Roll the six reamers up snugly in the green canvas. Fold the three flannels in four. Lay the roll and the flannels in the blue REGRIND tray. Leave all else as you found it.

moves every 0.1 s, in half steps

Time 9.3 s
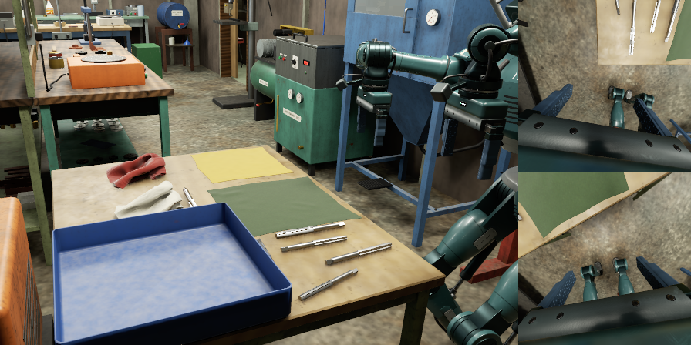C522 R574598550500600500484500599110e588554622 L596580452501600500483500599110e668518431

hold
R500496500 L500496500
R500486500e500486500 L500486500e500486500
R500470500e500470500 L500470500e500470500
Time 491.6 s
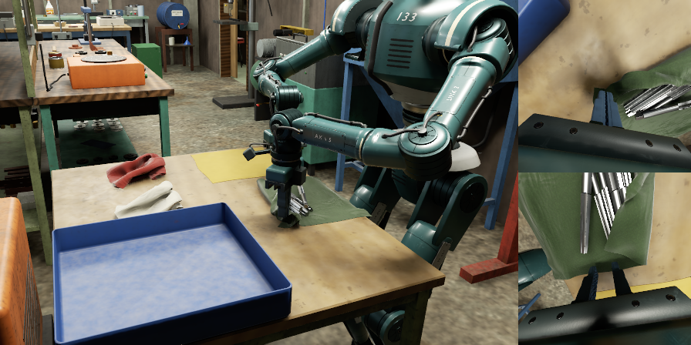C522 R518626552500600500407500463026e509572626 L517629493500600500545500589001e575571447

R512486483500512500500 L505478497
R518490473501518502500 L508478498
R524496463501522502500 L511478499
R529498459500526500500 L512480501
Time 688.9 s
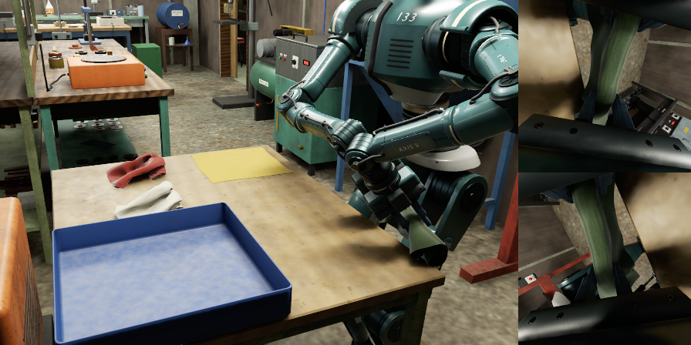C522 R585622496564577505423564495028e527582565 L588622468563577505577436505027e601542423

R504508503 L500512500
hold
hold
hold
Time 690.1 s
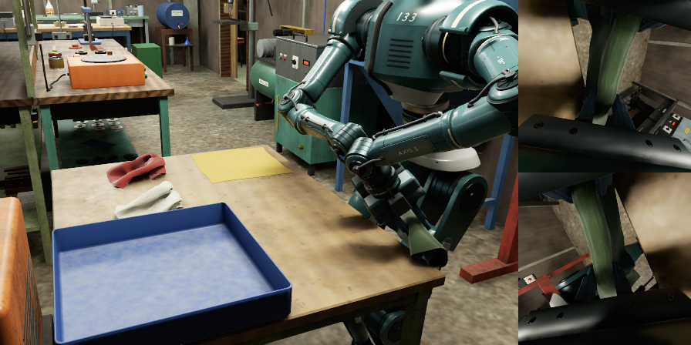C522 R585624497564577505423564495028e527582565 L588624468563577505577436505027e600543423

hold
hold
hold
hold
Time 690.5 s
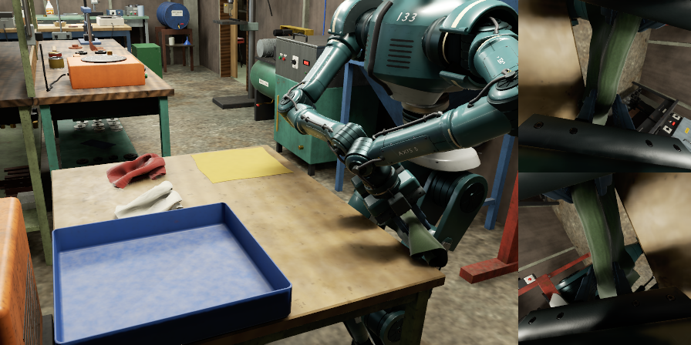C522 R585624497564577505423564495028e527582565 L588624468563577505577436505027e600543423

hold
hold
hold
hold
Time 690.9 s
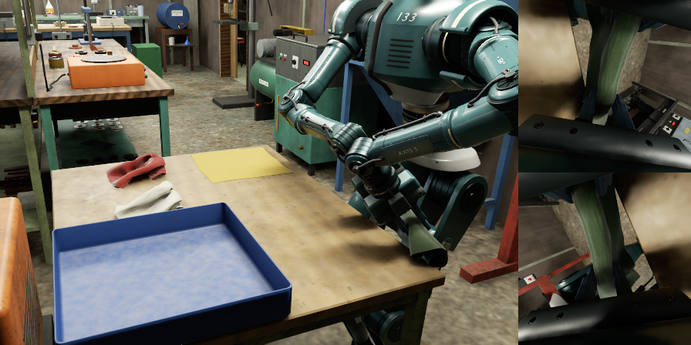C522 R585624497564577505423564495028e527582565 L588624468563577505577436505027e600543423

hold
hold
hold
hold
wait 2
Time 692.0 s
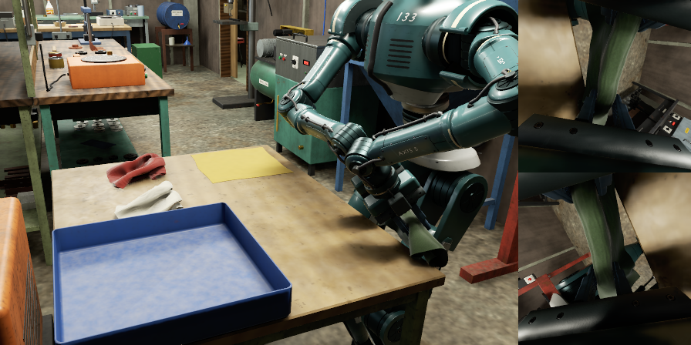C522 R585624497564577505423564495028e527582565 L588624468563577505577436505027e600543423

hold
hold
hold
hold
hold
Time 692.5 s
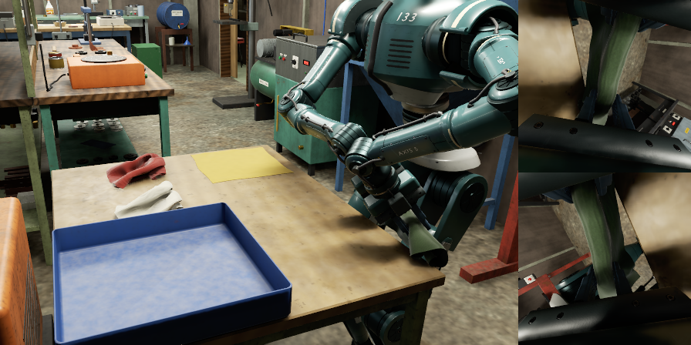C522 R585624497564577505423564495028e527582565 L588624468563577505577436505027e600543423

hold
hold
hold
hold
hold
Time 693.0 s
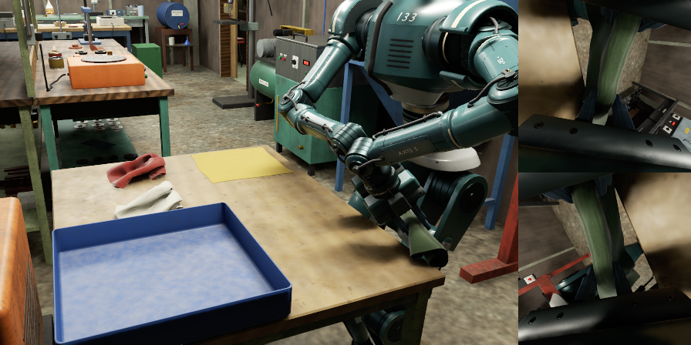C522 R585624497564577505423564495028e527582565 L588624468563577505577436505027e600543423

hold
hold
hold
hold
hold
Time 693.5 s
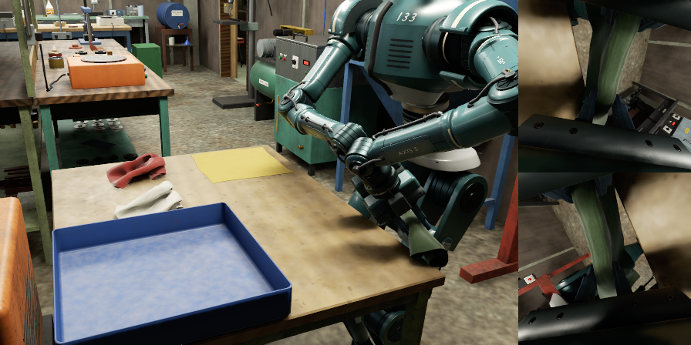C522 R585624497564577505423564495028e527582565 L588624468563577505577436505027e600543423

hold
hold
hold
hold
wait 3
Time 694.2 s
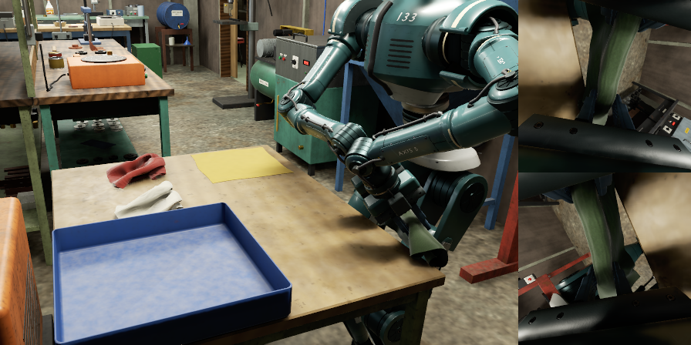C522 R585624497564577505423564495028e527582565 L588624468563577505577436505027e600543423

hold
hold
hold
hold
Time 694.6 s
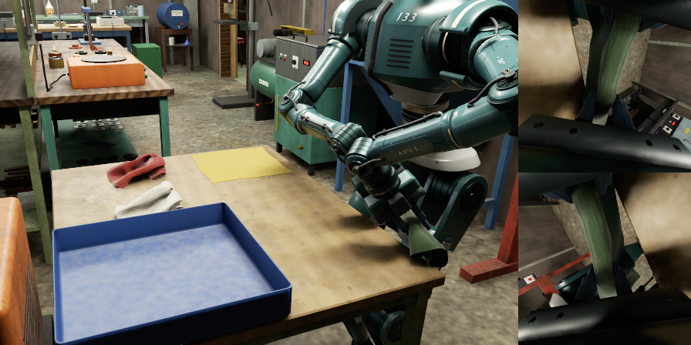C522 R585624497564577505423564495028e527582565 L588624468563577505577436505027e600543423

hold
R503498501 L497500499
R502498499 L496502497
R499500498496498497500 L493502495
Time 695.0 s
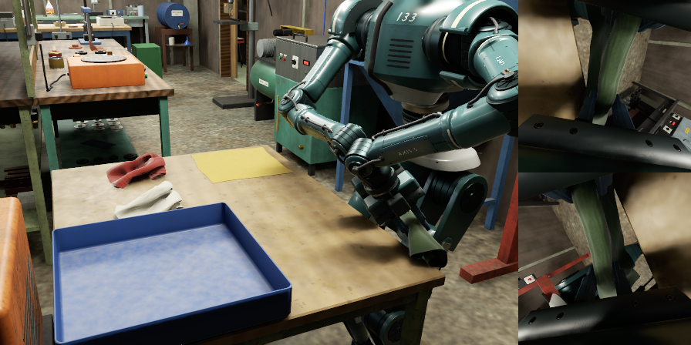C522 R585624496564577505423564495028e527582565 L588624468563577505577436505027e600543423

R496500497 L490502494
R496500496 L490502494
R496498496 L490502494
R494498496 L488500495
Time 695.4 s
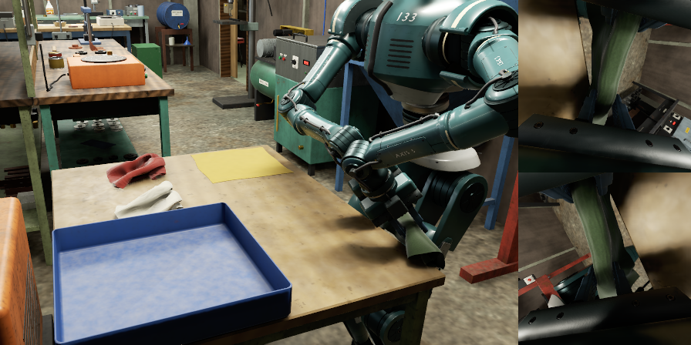C522 R583625495564577504424564495028e527582565 L586625467563577505577436505027e599544423

R492496497 L487500496
R491496496 L486500494
R491496496 L486498494
R491496496 L486498494
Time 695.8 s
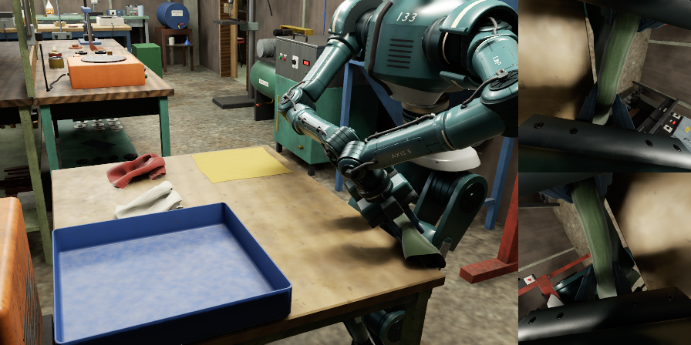C522 R581625494564577504424564495028e527582564 L584625466564577505577436505027e598544424

R492494497 L486498494
R492496497 L486500494500502500500e487492502
R491496496 L486500494
R491496496 L486500494498500501500
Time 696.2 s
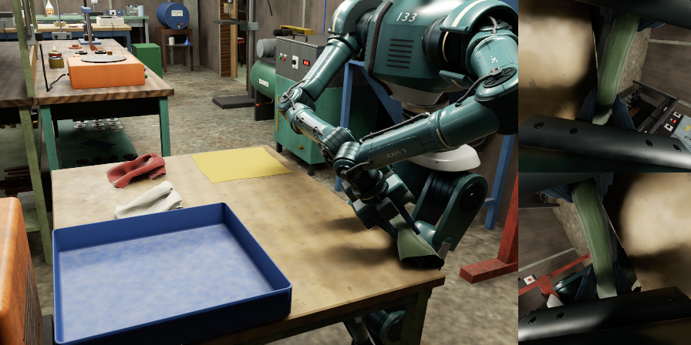C522 R578625493564577504424564495028e527581564 L581625465564577505577436505027e596543424

R491496496 L486498494
R491496496 L487498496
R491496496 L487500496
R491496496 L487500496
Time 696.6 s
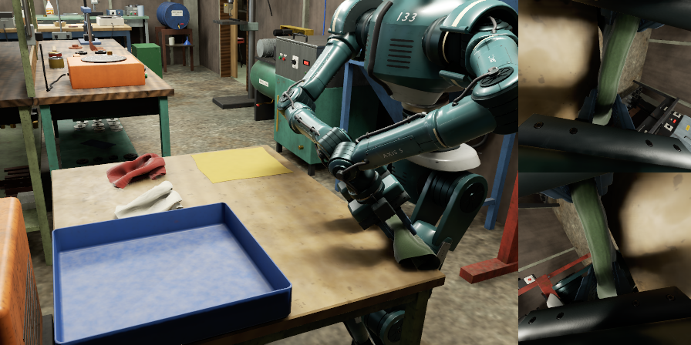C522 R576625492564576504424564495028e526580563 L579625464564577505577436505027e595543424

R491496496 L486500494
R489496496 L484500495
R489498496 L485500496
R491498496 L487500496
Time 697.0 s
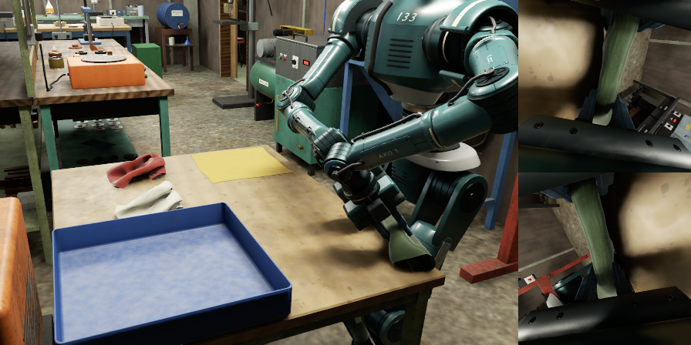C522 R574625491564576504424565495028e526580563 L577625463564577505577436505027e593543425

R491498496 L486500494
R490496494 L486500494
R489496496 L486500494
R489498496 L487500496
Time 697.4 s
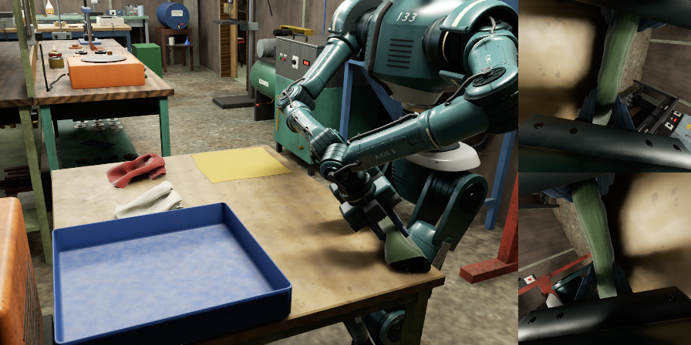C522 R571625490564576504424564495028e526579562 L574625462564577505577436505027e592543425

R489498496 L485500496
R491498496 L485500496
R491498496 L487500496
R491498496 L487500496
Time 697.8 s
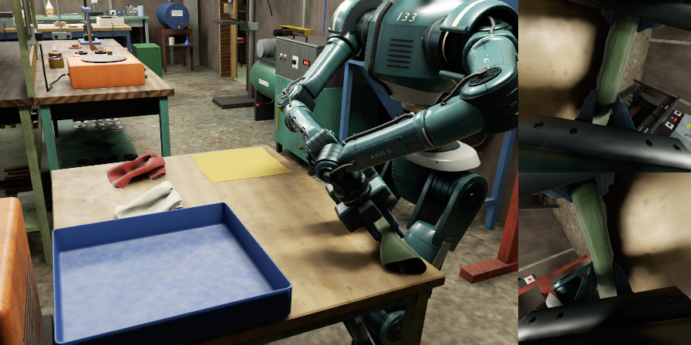C522 R569625489564576504424564495028e526578561 L572625461564577504577436505027e591543426

R489498496 L487500496
R489498496 L487500496
R489498496 L487500496
R491498496 L487500496
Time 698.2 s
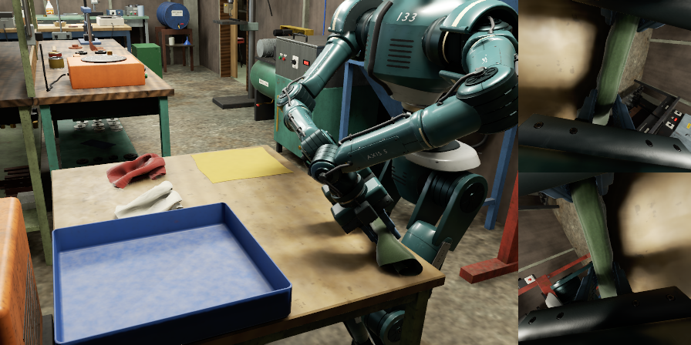C522 R567625488564576504424565495028e526577560 L570625460564577505577436505027e590543426

R491498496 L487500496
R489498496 L487500496
R488498495 L485500496
R490498494 L487500496
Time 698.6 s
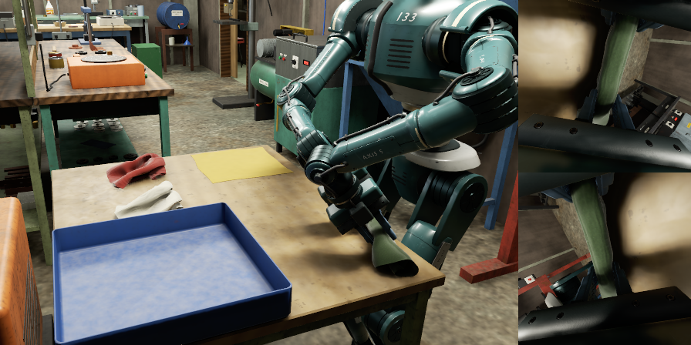C522 R565625487564576504424565495028e526577560 L568625459564577504577436505027e588544427

R491498496 L487500496
R492498497 L487500497
R495498498 L490500498
hold
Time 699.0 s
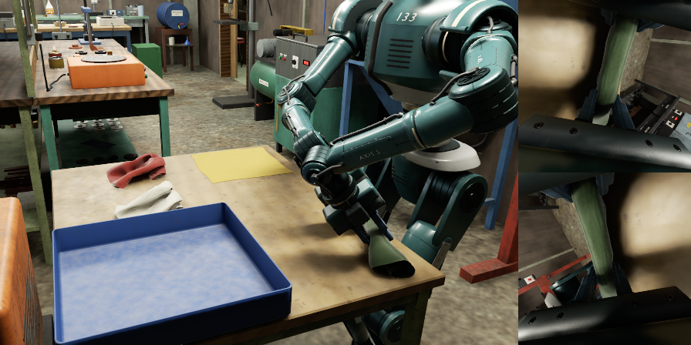C522 R563625487564576504424564495028e526576559 L566625458564577504577436505027e587544427

R500498500
R500498500
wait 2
Re493490499
Re486482498
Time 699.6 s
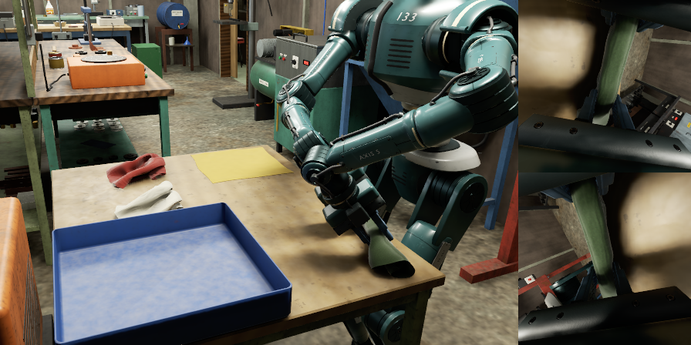C522 R563625486564576504424564495028e526575559 L566625458564577504577436505027e587544427

Re483478497
R500498500 L496500500
hold
R497498499 L493500499
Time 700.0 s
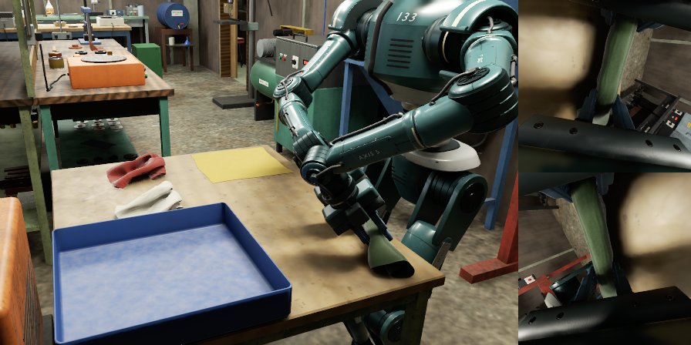C522 R563625486564576504424565495028e523572558 L565625458564577504577436505027e587544427

R492498497 L490500498
R489498496 L487500497
R489498496 L486500498
R489498496 L486502498
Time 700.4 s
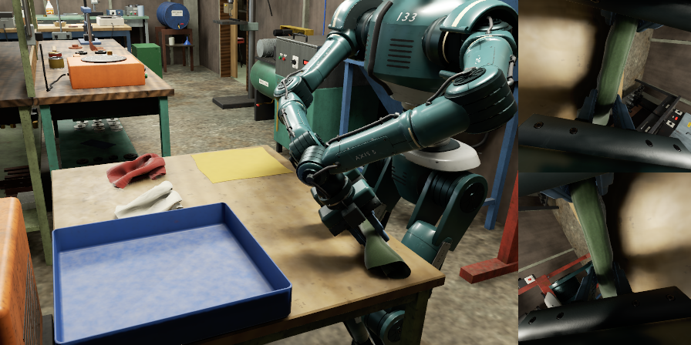C522 R561625486564576504424565494028e524572557 L564625457564577504577436505027e586544428

R489498496 L486502498
R489498496 L486500498
R491498496500500500500 L487502497
R491498496 L487502497
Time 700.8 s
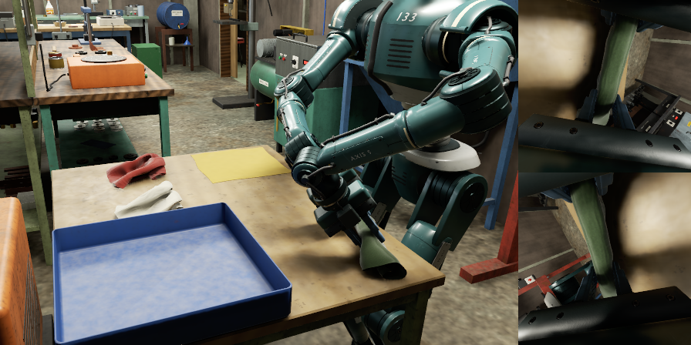C522 R558625485564576504424564495028e524571556 L561625456564577504577436505027e584544429

R489498496 L486502498
R488498495 L486502498
R488498495e498490492 L486502498
R491498496e499490494 L486502498
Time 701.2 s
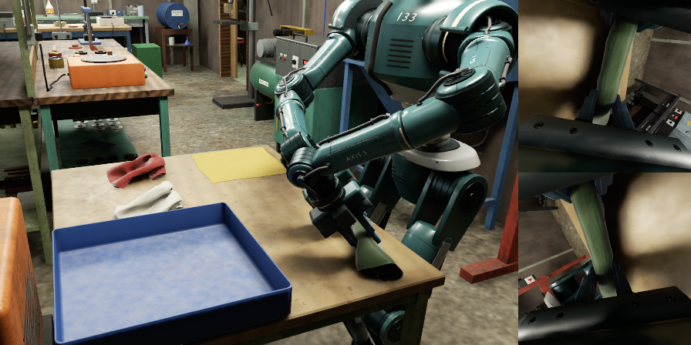C522 R556625484564576504424564495028e524570555 L559625455564577504576436505027e583545430

R489500496e502494495 L486502498
R488500495e504496494 L486504498
R488500495e503496492 L486504498
R488500495 L487504500
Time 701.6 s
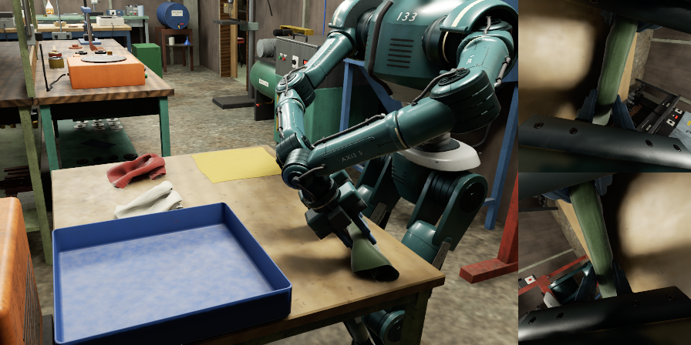C522 R554626483564576504424565495028e525569554 L557626455564577504577436505027e581545431

R491500496 L487504500
R491500496 L487504500
R488500495 L486504498
R490500494 L486502498
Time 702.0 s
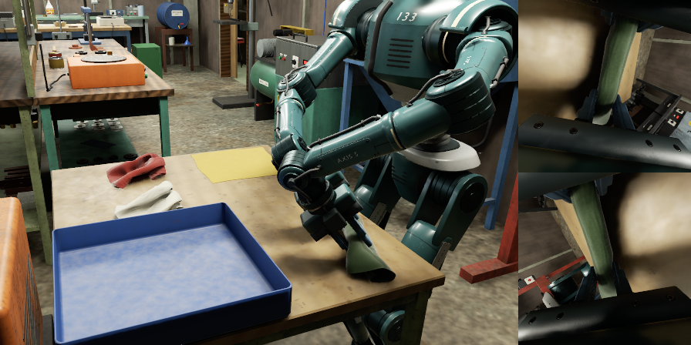C522 R551626482564577504424564495028e525568553 L554626454564577504577436505027e580546431

R491500496 L487502500
R491500496 L487504500
R491500496 L487504500
R491500496 L488504499
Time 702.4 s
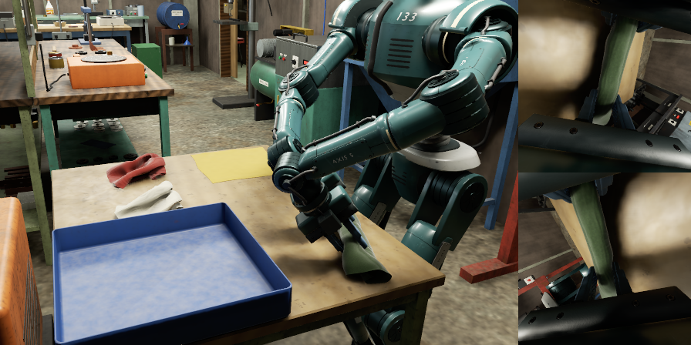C522 R549627482564577504424564495028e527567551 L552627453564577504577436505027e578546433

R491500496 L488504499500498500500e486496507
R490502494 L487504500e490500507
R490502494 L487504500e490504507
R493500495 L488504499e492502506
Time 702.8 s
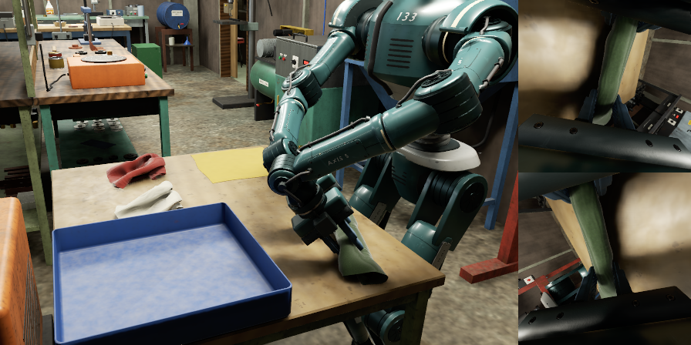C522 R547628481564576505424564495027e528566549 L550628452564577504576436505027e576546434

R496498496
R496498496 L492502502
hold
R501498497
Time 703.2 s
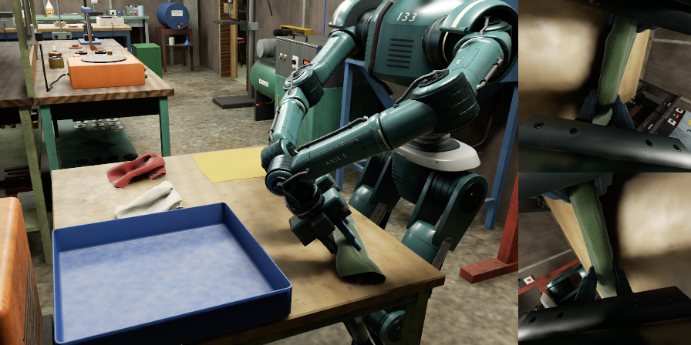C522 R546628481564577505424564495027e529565548 L549628452564577504576436505027e575547435

hold
hold
R500498500500500500500 L500498500500500500500
hold
hold
